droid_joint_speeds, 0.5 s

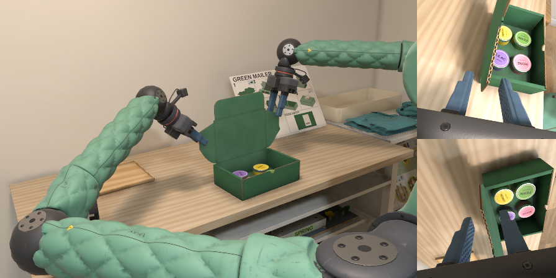R joints 115 46 -105 88 -57 81 -51, 847 -239 196, -3 34 -94, -100 -1 3, 35. L joints 85 41 -70 95 113 -70 -35, 835 67 165, 2 -71 -71, -100 -5 2, 35. Torso joints 469. Base. Camera -189 614 566, 82 -46 -33, -51 -86 -5

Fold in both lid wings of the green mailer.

[0.14, 0.10, -0.16, 0.30, -0.24, -0.36, 0.92, 0.93, 0.13, 0.14, -0.22, 0.45, -0.73, 0.42, 1.19, 0.93, 0.002, 0.000, 0.000, 0.000]
